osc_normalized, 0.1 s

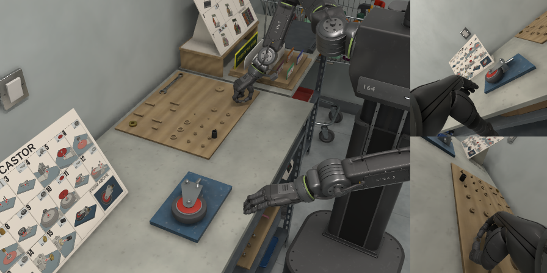R 43 -514 24, 0 0 -100, 77 -63 0, 3, tips 15 27 90, 15 49 92, 5 36 56, -8 34 50, -18 34 45. L 588 -168 117, 12 -27 -96, -41 87 -29, 81, tips 13 10 103, 18 -89 104, 3 -90 105, -11 -90 102, -24 -88 86. Base. Camera 1316 101 938, -68 -41 -61, -52 85 0

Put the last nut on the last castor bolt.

[0.050, 0.000, 0.038, 0.000, 0.000, 0.000, 1.00, 0.000, 0.000, 0.000, 0.000, 0.000, 0.000, 0.000, 0.000, 0.000, 0.000, 0.000, 0.000, 0.000, 0.000, 0.000, 0.000, 0.000, 0.000, 0.000, 0.000, 0.000, -1.00, 0.000, 0.000, 0.000, 0.000, 0.000, 0.000, 0.000, 0.000, 0.000, 0.000, 0.000, 0.000, 0.000, 0.000, 0.000, 0.000, 0.000, 0.000]
